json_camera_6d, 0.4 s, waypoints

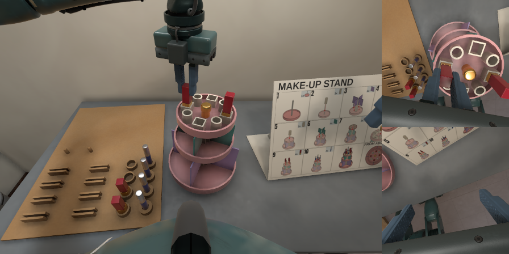R 351 -7 262, 1 72 70, 99 10 -12, 110. L -9 -91 397, 2 69 72, 93 26 -27, 18. Base. Camera 499, 0 -71 -70
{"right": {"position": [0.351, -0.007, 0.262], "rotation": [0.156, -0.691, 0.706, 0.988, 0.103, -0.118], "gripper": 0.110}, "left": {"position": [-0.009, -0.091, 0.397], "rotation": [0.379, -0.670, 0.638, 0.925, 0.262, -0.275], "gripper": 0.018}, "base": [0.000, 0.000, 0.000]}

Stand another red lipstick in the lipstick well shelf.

{"right": {"position": [0.351, -0.007, 0.262], "rotation": [0.156, -0.691, 0.706, 0.988, 0.103, -0.118], "gripper": 0.110}, "left": {"position": [-0.009, -0.090, 0.398], "rotation": [0.379, -0.670, 0.638, 0.925, 0.261, -0.276], "gripper": 0.034}, "base": [0.000, 0.000, 0.000]}
